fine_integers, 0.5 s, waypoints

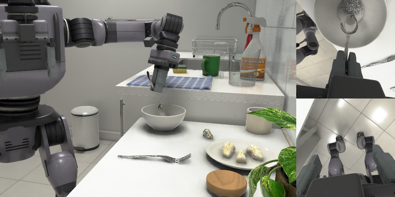R 403 2 232, 0 0 -100, 0 -100 0, 94. L 343 397 147, 3 -28 -96, 99 11 0, 9. Camera 1138 -107 349, -83 49 -24, 51 86 1
40339,243,23246,-31415,0,-6,9400,34277,39691,14675,19519,21753,-2796,855

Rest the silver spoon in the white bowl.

40368,195,23225,-31413,4,-2,9400,34589,36878,12297,21316,23646,591,30
